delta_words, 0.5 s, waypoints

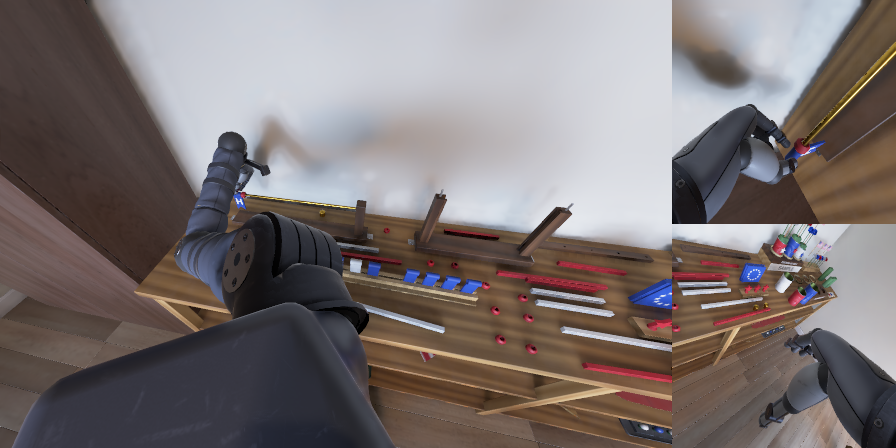R 501 309 -112, 0 100 0, 94 0 34, 96, tips 15 -12 123, 21 106 124, 4 106 125, -13 107 122, -28 104 102. L -350 494 655, -49 86 -14, -17 -25 -95, 9, tips 15 -28 125, 16 -60 126, 7 -44 67, -10 -41 60, -22 -40 54. Base. Head 70 46. Camera 1487, 0 72 70, 100 0 0

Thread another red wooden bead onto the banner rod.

R right 1 L right 163 up 58 near 28 tipaway 12 ccw 18 tipright 15 open 14t500507500i499487499m499501507r500500505l500501505 B500500500 E499500
